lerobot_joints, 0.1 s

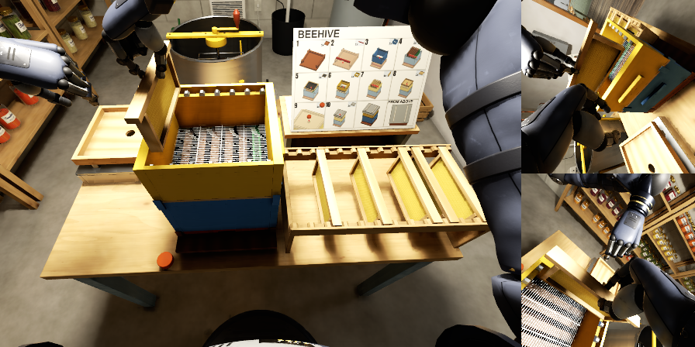R joints 111 0 -93 67 117 -58 -29, 532 180 457, 18 0 -98, -2 100 0, 7, tips 16 31 124, 15 62 125, 7 45 63, -10 43 56, -22 42 51. L joints 47 52 -8 98 92 -98 -68, 528 335 402, 43 0 -90, -2 100 0, 22, tips 15 -21 124, 15 -73 126, 6 -44 74, -10 -40 66, -22 -39 59. Torso joints 701. Base. Camera 124 -2 703, 59 -2 -81, -3 -100 0
{"right_j1.pos": 110.5, "right_j2.pos": -0.4, "right_j3.pos": -92.8, "right_j4.pos": 66.8, "right_j5.pos": 117.4, "right_j6.pos": -57.8, "right_j7.pos": -28.6, "right_grip.pos": 8, "right_thumb_x.pos": 15.7, "right_thumb_y.pos": 31.2, "right_thumb_z.pos": 124.2, "right_index_x.pos": 15.2, "right_index_y.pos": 62.3, "right_index_z.pos": 125.4, "right_middle_x.pos": 6.7, "right_middle_y.pos": 45.1, "right_middle_z.pos": 62.6, "right_ring_x.pos": -9.9, "right_ring_y.pos": 42.8, "right_ring_z.pos": 55.9, "right_little_x.pos": -22.0, "right_little_y.pos": 41.8, "right_little_z.pos": 51.0, "left_j1.pos": 46.5, "left_j2.pos": 52.5, "left_j3.pos": -8.2, "left_j4.pos": 98.2, "left_j5.pos": 92.2, "left_j6.pos": -98.1, "left_j7.pos": -68.1, "left_grip.pos": 23, "left_thumb_x.pos": 14.7, "left_thumb_y.pos": -21.2, "left_thumb_z.pos": 124.4, "left_index_x.pos": 15.0, "left_index_y.pos": -72.9, "left_index_z.pos": 125.8, "left_middle_x.pos": 6.4, "left_middle_y.pos": -43.6, "left_middle_z.pos": 74.0, "left_ring_x.pos": -9.7, "left_ring_y.pos": -40.0, "left_ring_z.pos": 65.9, "left_little_x.pos": -21.7, "left_little_y.pos": -39.2, "left_little_z.pos": 59.3, "t1.pos": 700.8, "forward.pos": 0.0, "left.pos": 0.0, "turn_left.pos": 0.0}

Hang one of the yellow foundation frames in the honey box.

{"right_j1.pos": 110.3, "right_j2.pos": -0.3, "right_j3.pos": -92.9, "right_j4.pos": 67.1, "right_j5.pos": 117.2, "right_j6.pos": -57.5, "right_j7.pos": -28.8, "right_grip.pos": 0, "right_thumb_x.pos": 17.9, "right_thumb_y.pos": 51.1, "right_thumb_z.pos": 117.2, "right_index_x.pos": 18.2, "right_index_y.pos": 42.0, "right_index_z.pos": 117.7, "right_middle_x.pos": 6.7, "right_middle_y.pos": 44.6, "right_middle_z.pos": 63.4, "right_ring_x.pos": -10.0, "right_ring_y.pos": 43.1, "right_ring_z.pos": 55.7, "right_little_x.pos": -21.6, "right_little_y.pos": 41.8, "right_little_z.pos": 51.1, "left_j1.pos": 46.5, "left_j2.pos": 52.5, "left_j3.pos": -8.1, "left_j4.pos": 98.1, "left_j5.pos": 92.2, "left_j6.pos": -98.1, "left_j7.pos": -68.2, "left_grip.pos": 23, "left_thumb_x.pos": 14.8, "left_thumb_y.pos": -20.7, "left_thumb_z.pos": 124.3, "left_index_x.pos": 14.9, "left_index_y.pos": -73.1, "left_index_z.pos": 125.8, "left_middle_x.pos": 6.1, "left_middle_y.pos": -43.8, "left_middle_z.pos": 73.9, "left_ring_x.pos": -9.8, "left_ring_y.pos": -39.9, "left_ring_z.pos": 66.0, "left_little_x.pos": -21.6, "left_little_y.pos": -39.2, "left_little_z.pos": 59.3, "t1.pos": 700.8, "forward.pos": 0.0, "left.pos": 0.0, "turn_left.pos": 0.0}
